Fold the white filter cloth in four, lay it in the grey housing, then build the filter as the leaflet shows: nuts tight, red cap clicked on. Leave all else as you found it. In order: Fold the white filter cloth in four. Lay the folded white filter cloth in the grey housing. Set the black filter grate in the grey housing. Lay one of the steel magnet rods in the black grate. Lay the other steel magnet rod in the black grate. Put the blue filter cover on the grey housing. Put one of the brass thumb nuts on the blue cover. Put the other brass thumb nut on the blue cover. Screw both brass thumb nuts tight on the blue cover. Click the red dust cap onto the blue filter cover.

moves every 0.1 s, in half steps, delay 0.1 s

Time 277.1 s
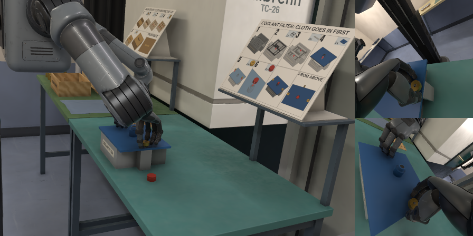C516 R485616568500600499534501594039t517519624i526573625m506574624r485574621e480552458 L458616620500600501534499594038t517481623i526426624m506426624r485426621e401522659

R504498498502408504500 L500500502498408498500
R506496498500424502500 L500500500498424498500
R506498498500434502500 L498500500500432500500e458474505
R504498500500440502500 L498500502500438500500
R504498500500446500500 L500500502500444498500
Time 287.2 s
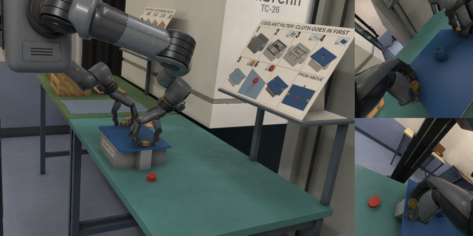C516 R485616568499600500406499465038t517520623i526574624m506574624r485574621e503526505 L458617620500600499407500464038t517481623i526426625m506426625r485426621e354550644

R502500500500396498500e486492569 L500500500502394502500
R502500500500396500500e485480567 L500500498502394502500
R502500500498418498500 L500498496502418502500
R500500500498460498500 L500500496502460502500
R500500500500490498500
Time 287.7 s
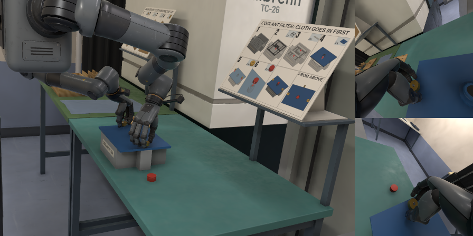C516 R485616568499600500464499407038t517520623i526574624m506574624r485574621e500523518 L458616620501600500466500406038t517481623i526426625m506426625r485426621e364570625

L498500500500498500500
hold
hold
Rt500504500i500496500m500496500r500495500 Lt500495500i500505500m500506500r500505500
hold
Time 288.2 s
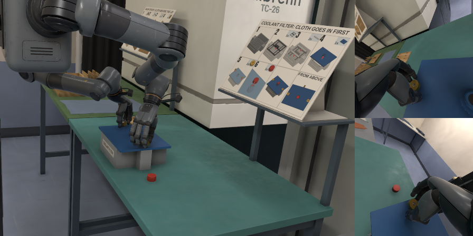C516 R485616568499600500465500406037t517520623i526573624m506573624r485573621e500523518 L458616620501600500468500405036t517480623i526427625m506427625r485427621e364570625

Rt500504500i500496500m500496500r500495500 Li500505500m500506500r500505500
Rt500503500i500496500m500496500r500495500 Lt500496500i500505500m500506500r500505500
Rt500503500m500496500r500495500 Lt500496500i500505500m500506500r500505500
Rt500503500i500496500m500496500r500495500 Lt500496500i500503500m500503500r500505500
Rt500503500i500496500m500496500r500494500 L500500498t501495499i500504499m500503499r501506500
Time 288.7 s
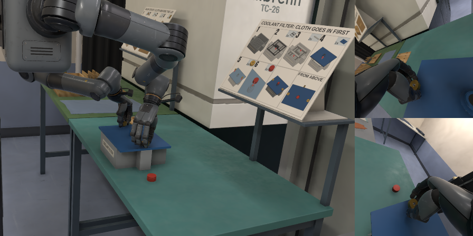C516 R485616568500600500465500406026t517525623i525567624m506568624r486565621e500523518 L458616620501600500468500405024t517475624i525433625m506435626r486435621e364570625

Rt500498500m500501500r500494500 Lt502482495i499510497m500506497
Rt500501500i500501500m500499500r500499500 Lt503470489i499517494m500510495
Rt501513497i500495499m500496499 Lt504468487i498519493m500511495
Rt502526492i499488496m500492497 Lt504468487i498520493m500513495r500501500
Lr500502500
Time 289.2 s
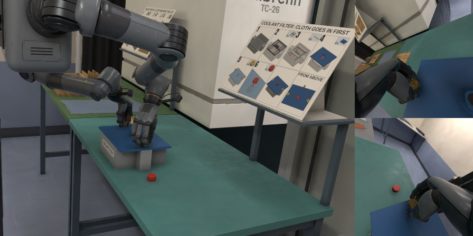C516 R486616568500600500465500406021t517528623i525564624m506567625r486562621e500523518 L458617620500600500468500405020t516472623i525435624m506435625r486440621e364571625

R498500500500522500500i499487496m500491497r500499500 L500498502500522500500
R498500498500560500500t502524492i499487496m500490497e508504475 L500500502500560500500t505469487
R496500500500588500500t502522493i499488496 L500500502500586500500
R496500500500596500500t503524492i499488496 L500500502500594500500e458412580
R498500502502598500500t503527490i499486495m500489496e515504435 L502498502500596500500
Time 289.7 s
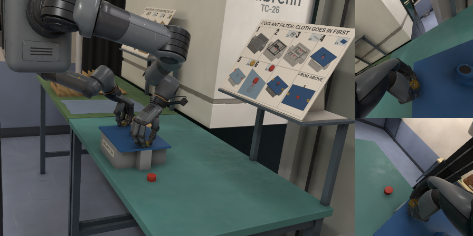C516 R485616568500600499420500440020t517528623i525563624m506567625r486561621e502524510 L458617620500600500423500436020t516472623i525435624m506435625r486442621e356557638

R498500502502598500500t504530488i499484494 L502498500500596500500
R498500504502598500500t504532488i499483494m500488496e512494423 L502500500500596498500
R498500504502598500500 L502500500498596498500
R500500504502590500500t504531487e504488423 L502498500498590500500
R500500506502580500500 L504500498498580500500
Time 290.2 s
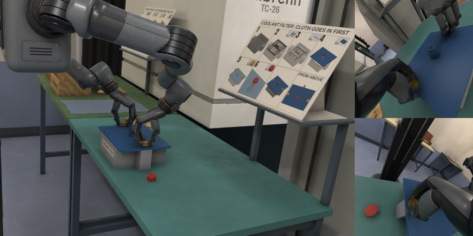C516 R485616568500600499403500526020t517529623i525564624m506567625r486561621e505523490 L458617620499600501402499518020t515472623i525436624m506435625r486442621e359531655

R502500506502572500500e500480448 L504500498498572500500t506468487
R502500506504556500500 L502498498498564500500
R502500506504538500500 L504500500498556500500
R502500506502526498500 L504500500500550500500
R504500506500524498500 L502500500500548500500e551474506
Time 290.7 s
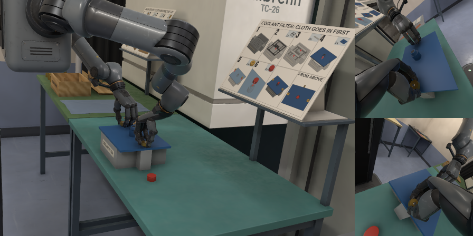C516 R485616568499600500424499565020t517529623i525563624m506567625r486561621e505519480 L458617620500600500423500564020t517473623i525436624m506436625r486442621e373516661

R506500505500530498500 L502500498500548500500
R506502505502540498500m500486495 L502500498498550500500
R506500505502546498500 L502498498498550502500
R506500505502546498500 L504498496498548502500
R506500505502544498500 L504498496500546500500
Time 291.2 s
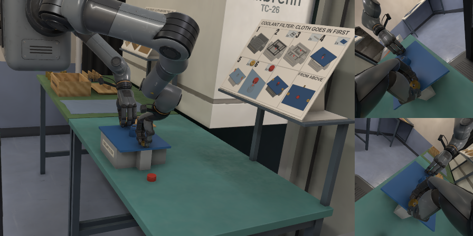C516 R484616568499600499451500587020t517529623i525563624m506567625r486561621e504516476 L458617621500600500458500591020t517473623i525436624m506437625r486442621e383514662

R504500504502546498500 L502498496500548500500
R504500504502546498500 L502498496500548500500
R506500504500546496500 L502498496500546502500
R508500503500536496500 L502498496500536502500
R508500503502524496500 L502498496500526500500
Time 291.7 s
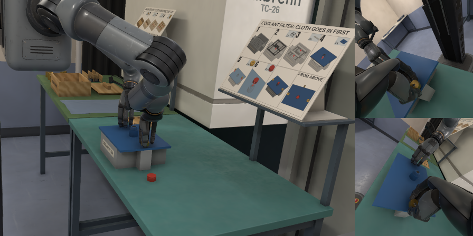C516 R484616568498600499490500600019t515529623i525562624m506567625r486561621e497529464 L458617621500600500499500600020t519473623i525436624m506437625r486442621e390518661

R508500503500518496500 L502498496500520500500
R510500501500516498500 L502498496500516500500t501466486m500509496
R510500501500516498500t509532487i499487495m500486494 L502498496500516502500
R510500501500516496500e492518495 L502498496500516502500
R502500500500500500500 L502500500500500500500
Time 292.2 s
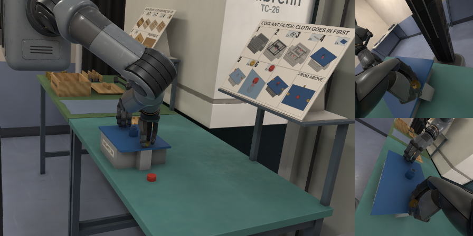C516 R484616568498600500507500600019t515528623i525561624m506567625r486561621e492537460 L458617621500600500517500599020t520473623i525436624m506438625r486442621e395521660

Lt500467486
hold
R502500500
Lt499467487m500510496
hold
R502500500500508500500 L502500498500510500500
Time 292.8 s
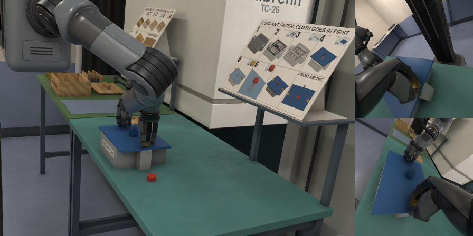C516 R484616568498600500504500600019t515529623i525561624m506567625r486561621e493536460 L458617621500600500514500599020t518472623i525435625m506437625r486442621e393521661

R502500500500520500500 L502500498500522500500
R502500500500526500500 L502500498502532500500
R504500500500528498500 L502500498502534500500
R506500500500522498500t502528488i499488496m500481493r500497500 L502500498500526500500e524500494
R510500497t499522491m500480492 L502500498500514502500
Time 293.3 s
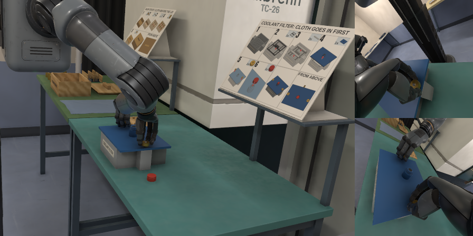C516 R483616569497600501522500598005t524540620i524555621m506568625r486561621e488542458 L458617621501600500534500594020t520472623i525435625m506437625r486442621e397522660

R512500495498504498500t497520490i499490496m500485495 Lt497468487
Rt496513494i499488495m500486496r500497500
R502500498500500500500t496513494m500486495
R502500498t496513494i499486494m500485495
Rt497514493i499484493m500485494r500494498
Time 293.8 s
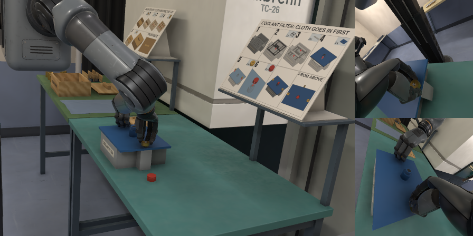C516 R483615570497600501524500597000t524549617i524557624m506564625r487557622e487543459 L458617621500600500536500593020t520472623i525435625m506437625r486442621e399522659

hold
Rt497515493 Lt496468487
R500500498500500500500r500495498
Ri499483493m500485495
Rt497514492
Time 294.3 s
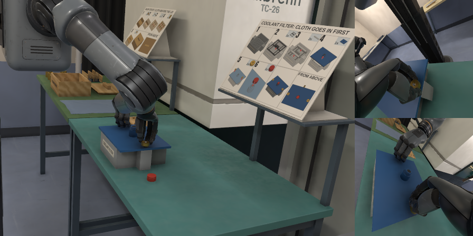C516 R483615570497600501524499597000t524550618i525558624m506562626r487554621e487543459 L458617621500600500536500593020t519472623i525434625m506437625r486442621e399522659

Rr500495498 Lt495468487
Rt498512492i499484493r500496498
Rt495499498i500495497m500495496r500504500
Rt493478504i501511501m500507499r499510500
Rt493469505i502520502m500512500r499516501
Rt494469505m500513500r498517500
Rt495474504m500508500r499510500 Lt494468487
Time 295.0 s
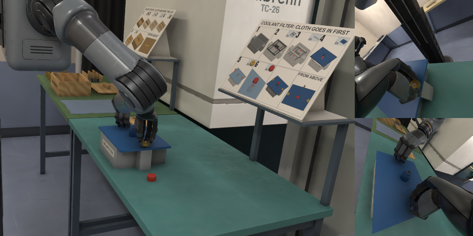C516 R482615570497600501524499597024t520531621i526572626m506570625r486567621e487543459 L458617621500600500536500593020t519472623i525435625m506437625r486442621e399522659

Rt498488502i500502500r499506500
Rt499498501
Rt500503500i500499499 Lt506471489
Ri500499499 L496500502t513474491i498524491m500510496r500503500
Rt500503500 Lt517478492i498521493
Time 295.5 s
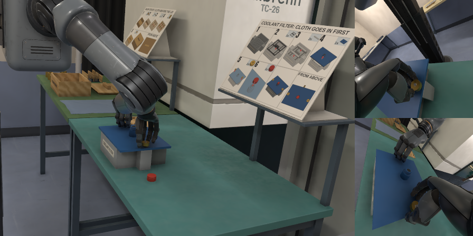C516 R483615569497600501525500597044t516516623i526576625m506575625r485575621e487543458 L459617619500600500538500593002t503459618i525437624m506444622r486442621e400522659

hold
Rt500502501i500499500 L493500511t516478491i498522492m500506498r500503500
R496498504
R498500502500498500500 Lt515476490i498524491m500507498r500503500
R506502498498492498500
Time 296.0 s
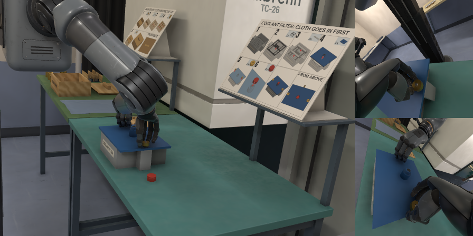C516 R483615569497600501524500597041t516518624i526575625m506575625r485575621e487543458 L459616619500600500538500593001t504459619i525437625m506446622r487446621e400522659

R513504493498486494500
R512502495498480494500 L491502511
R508502497498480496500 L491502511
R504500502498484498500
R502500502500488500500
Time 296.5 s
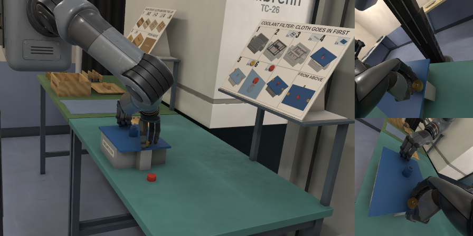C516 R486616568500600500511500599040t516519624i526575625m506576625r485575621e491538459 L459616619500600500538500593000t504459619i525437625m506447623r487448621e400522659

R500498500 L493502511
hold
hold
L491502511
hold
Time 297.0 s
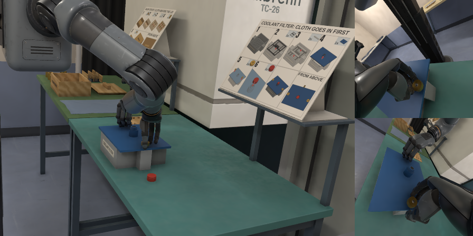C516 R486616567500600500506500600040t516519624i526575625m506576625r485575621e492536460 L459616619500600500538500593000t504459619i525437625m506447623r487448621e400522659

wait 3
R494500504
hold
R496498504
hold
hold
R498500504t500502500i500498500m500499500r500498500
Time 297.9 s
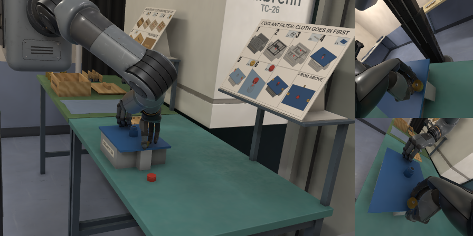C516 R486616568500600500506500600040t516519624i526575625m506575625r485575621e492537460 L459616619500600500538500593000t504459619i525437625m506447623r487448621e400522659

Rt500506500i499494500m500495500r500495500
R498500504r500495500
Rt500505500i499494500m500495500r500494500
Rt500505500i499494500m500495500r500494500
Rt500505500i499494500m500495500r501494500
Rt500500499i500498500m500495500r501494500
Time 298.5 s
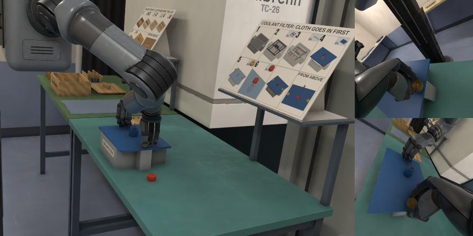C516 R486616568500600500506500600026t516525624i525567625m506568625r486567621e492537460 L459616619500600500538500593000t504459619i525437625m506447623r487448621e400522659

Ri500499499m500495500r501494500
Rm500495500r501494500
Rt501501500i500496499m500499500
Rt501514497i499489497m500497498
Rt502525493i499484496m500494497
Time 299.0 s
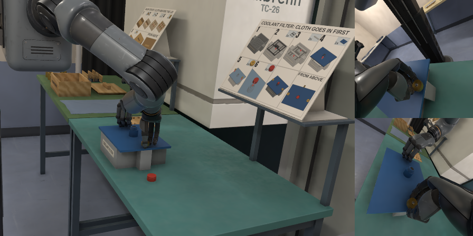C516 R486616568500600500506500600023t517525623i525566625m506564625r486558621e492537460 L459616619500600500538500593000t504459619i525437625m506447623r487448621e400522659

R496498502500508498500t502525492i499484495m500493497
R498498502500518498500i499484495
R498498502500524500500t503524492i499483495m500492497
R498498504500524500500t504525492
R500498504500522498500t506527491i499482494m500491496
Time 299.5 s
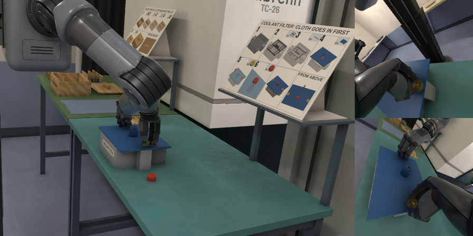C516 R486616568500600500519500598021t514527623i525565625m506564625r486558621e489541459 L459616619500600500538500593000t504459619i525437625m506447623r487448621e400522659

R500498502500524498500t508530489i498481493m500490496
R500498502500524498500t509534486i498479492m500489495
R502498502498522500500t510533487
R500498502498518500500
R496498504500512500500t509530489i498480493m500493497
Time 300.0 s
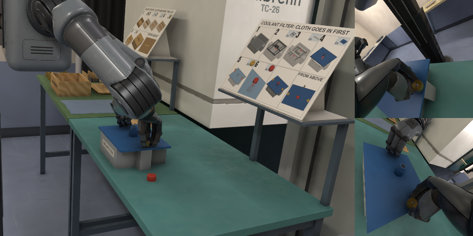C516 R486616568500600499540501592019t513528623i525565625m506561623r486558621e484548458 L459616619500600500538500593000t504459619i525437625m506447623r487448621e400522659

R496498504500508498500t510533487i498479492m500492497
R496498502500508498500
R496498504500508500500e498504502
R496498504500510500500e500504504
R496498504500514500500
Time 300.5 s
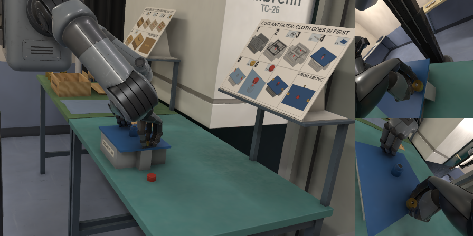C516 R486616568501600500547500588019t512528623i525565625m506561624r486558621e483549458 L459616619500600500538500593000t504459619i525438625m506447623r487448621e400522659

R496498504500520500500t512533486m500493497
R496498504500518500500
R496498504498512500500
R496498504498510500500
R496498504500510498500t514533486i498478491
